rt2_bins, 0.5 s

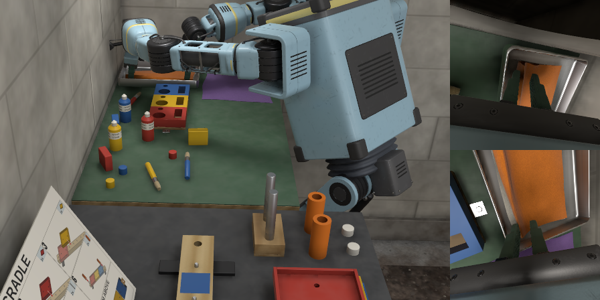R 587 95 47, 34 -16 -93, 65 -67 35, 18. L 731 242 47, 34 -16 -93, 65 -67 35, 18. Base. Camera -916 1425 898, 60 -62 -50, -70 -71 3

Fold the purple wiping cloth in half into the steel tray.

0 121 131 169 128 128 128 129 121 131 168 128 128 128 129 128 128 128
